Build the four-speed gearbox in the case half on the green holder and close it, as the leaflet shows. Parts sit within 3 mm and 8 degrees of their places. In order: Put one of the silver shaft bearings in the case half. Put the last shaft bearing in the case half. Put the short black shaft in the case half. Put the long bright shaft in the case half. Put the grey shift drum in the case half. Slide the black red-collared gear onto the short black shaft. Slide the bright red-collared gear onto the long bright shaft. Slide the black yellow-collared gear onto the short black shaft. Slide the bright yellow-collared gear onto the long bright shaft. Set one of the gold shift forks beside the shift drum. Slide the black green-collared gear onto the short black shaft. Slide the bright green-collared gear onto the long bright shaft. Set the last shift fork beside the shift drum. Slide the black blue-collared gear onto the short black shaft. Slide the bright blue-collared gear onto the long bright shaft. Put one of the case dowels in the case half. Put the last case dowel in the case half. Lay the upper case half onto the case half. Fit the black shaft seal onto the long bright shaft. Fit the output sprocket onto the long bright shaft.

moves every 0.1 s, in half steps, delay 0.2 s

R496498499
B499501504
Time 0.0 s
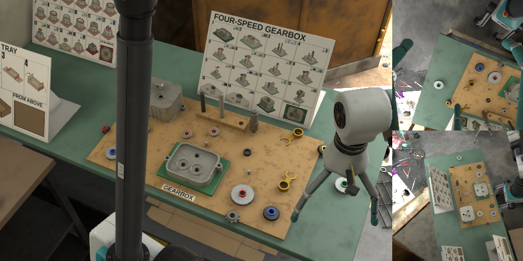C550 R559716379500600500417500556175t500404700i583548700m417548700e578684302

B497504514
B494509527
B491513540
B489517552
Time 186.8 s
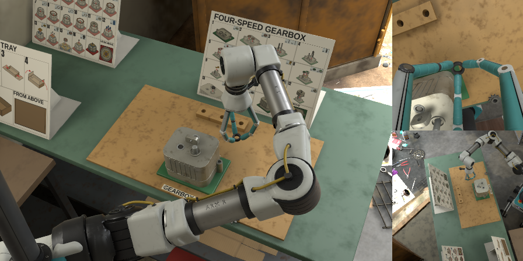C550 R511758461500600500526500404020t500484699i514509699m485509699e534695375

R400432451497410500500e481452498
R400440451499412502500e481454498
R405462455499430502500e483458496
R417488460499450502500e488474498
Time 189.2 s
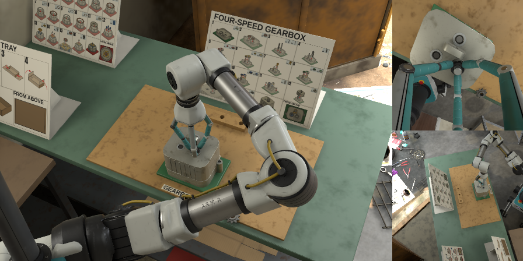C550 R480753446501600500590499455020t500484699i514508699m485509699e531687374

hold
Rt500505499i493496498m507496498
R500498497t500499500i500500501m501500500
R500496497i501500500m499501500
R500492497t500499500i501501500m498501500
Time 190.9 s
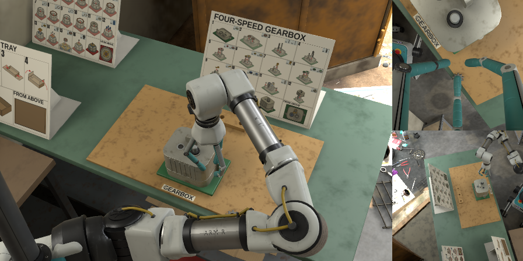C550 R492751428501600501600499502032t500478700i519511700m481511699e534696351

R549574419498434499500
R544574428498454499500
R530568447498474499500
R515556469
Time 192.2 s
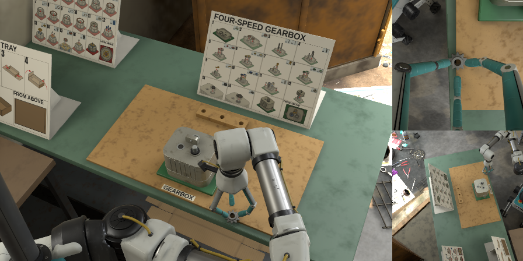C550 R505775408501600500583500556032t500478700i519511700m481511699e528710321

R498530499
hold
hold
hold
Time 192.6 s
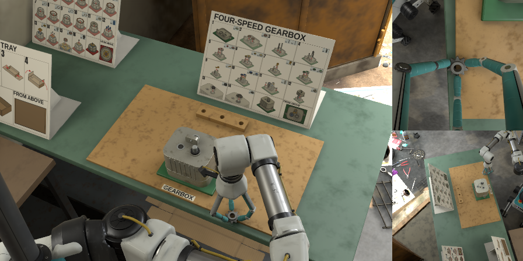C550 R505781408501600499583500556032t500478700i519511700m481511699e528711322

Rt500503500i498498500m502499500
Rt500505500i496497500m504498500
R497500497t500505500
Rt500506500i495497500m505498500
Rt500501500i495497500m501500500
Ri499499500
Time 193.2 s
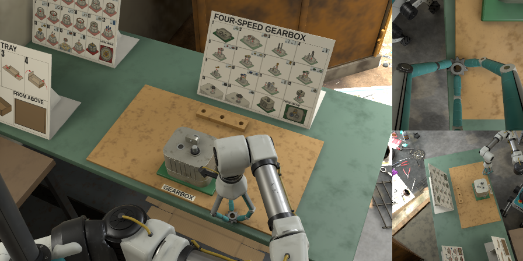C550 R505782408501600500583500556027t500481700i518511700m482510700e528711322

Rt500506498i493495498m507496498
Rt500512496i487492495m514492495
R500500497t500516495i481489493m519489493
R498484499
R497462500
R490428512e511490522
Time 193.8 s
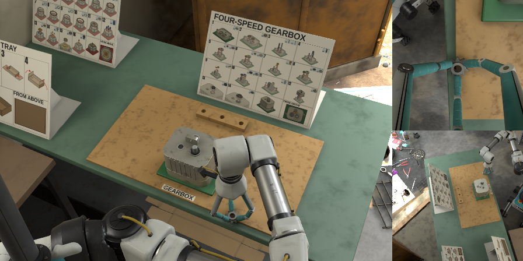C550 R505781408501600500583499556026t500482700i517510700m482511700e528711321

R480402525500496500500e520484545
R469390544500478500500e533482579
R458390561500456500500e534464600
R449400572500436500500e526440613
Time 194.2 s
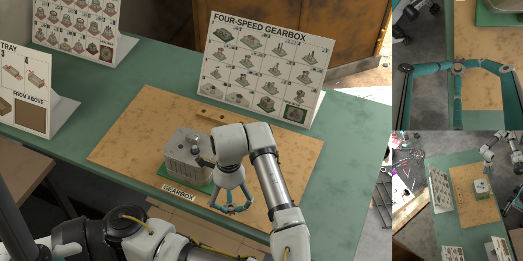C550 R503770410501600500582499557026t500482700i517511700m482511700e529709324

R444410581500422500500e514420612
R440420585500414500500e507426617
R439428587499412502500e502438621
R439434587499412502500e506470632
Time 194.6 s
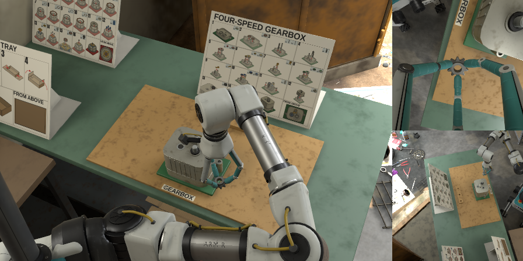C550 R497756421501600500562499579026t500482700i517511700m482511700e533700342

R440438585500414500500e501480631
R444452581502430501500e496480616
R450472570502450501500e491482596
R464500550502472501500
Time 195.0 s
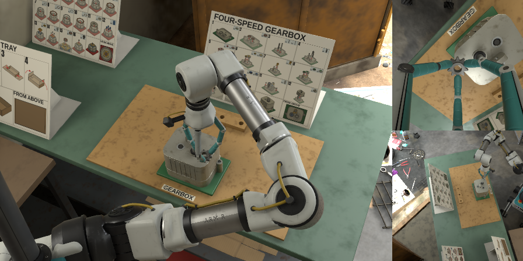C550 R486743437501600499510501600026t500482700i517511700m482511700e534692363

R477522528
R490524512
hold
hold
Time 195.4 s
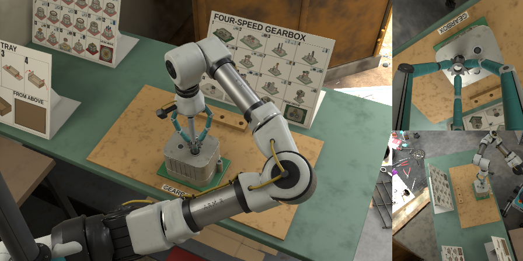C550 R480744446501600499493501600026t500482700i517511700m482511700e532690376

R497498497
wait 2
R497502497
R497508497
R497514497
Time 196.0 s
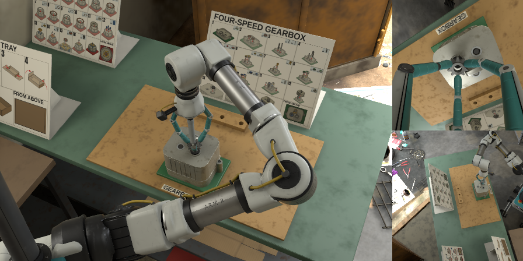C550 R480745446501600500493500600026t500482700i517511700m482511700e533691377

R497518497
R498520496
R498518499
R498512499
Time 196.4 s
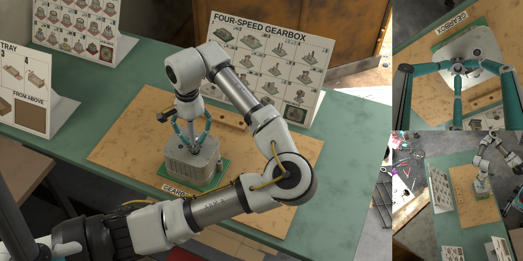C550 R480748446501600500493500600026t500482700i517511700m482511700e533692377

hold
hold
hold
Rt500513496i484490494m516490494
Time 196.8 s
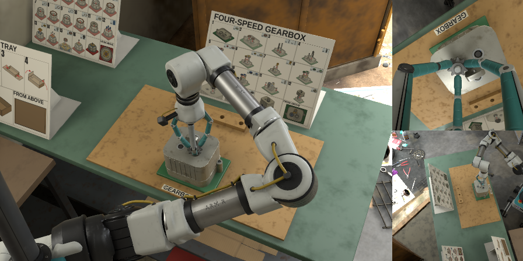C550 R480750446500600500493500600026t500482700i517511700m482511700e533693377

Rt500502498i494496497m506496497
R498496496t500491499i506503499m495503499
R498492496t500487500i510505500m491505500
R498480496t500487501i512507501m489506501
R498462499t500494501i506504501m494503501
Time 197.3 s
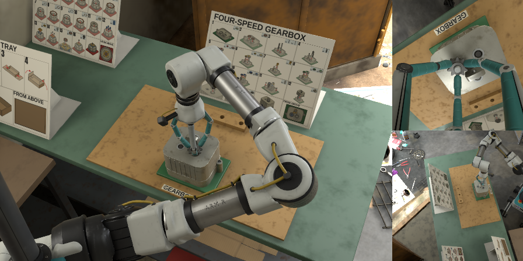C550 R480750446501600500493500600026t500481699i517510700m482510699e534693377

R501434496i502501500
R508408491e488468493
R526396478
R546396460e486462445
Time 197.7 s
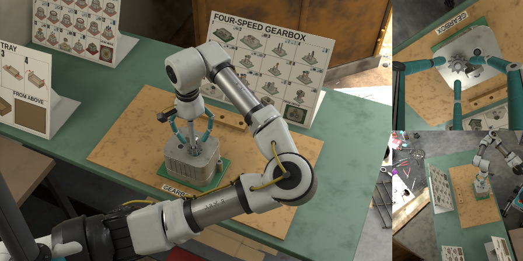C550 R480745446500600500493500600051t500468700i528516700m473516700e533692377

R569416445e491472417
R587436432e496492404
R594458427e501510405
R594472430e492502403
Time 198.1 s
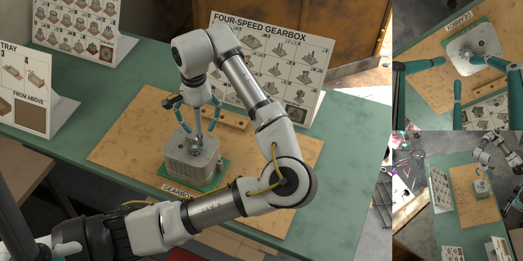C550 R487729441500600500493500600050t500468700i528516700m473516700e531685369

R577482441e493506424
R557486453e503520456
R533490473e509526486
hold
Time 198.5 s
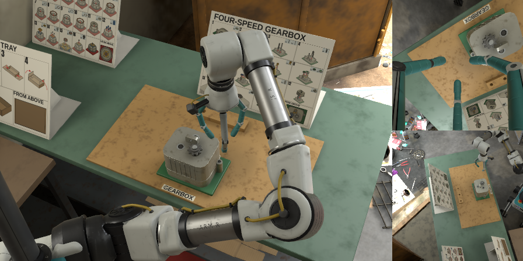C550 R500724432500600500493500600050t500468700i528516700m473516700e530686352

hold
hold
hold
hold
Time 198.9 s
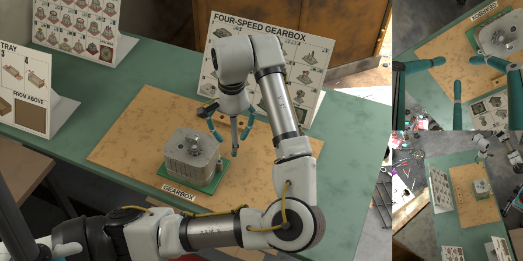C550 R506723427500600500493500600050t500468700i528516700m473516700e531689350

hold
hold
hold
hold
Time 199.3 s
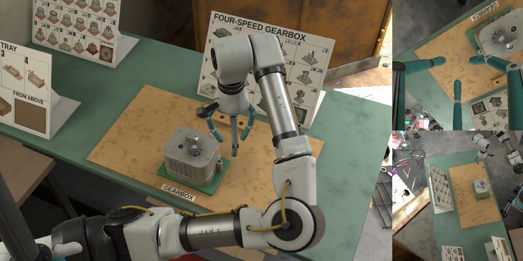C550 R506723427501600500493500600050t500468700i528516700m473516700e531688350

hold
hold
hold
hold
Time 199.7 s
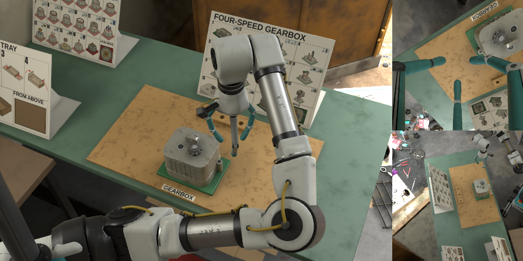C550 R506723427501600500493500600050t500468700i528516700m473516700e531688350

done
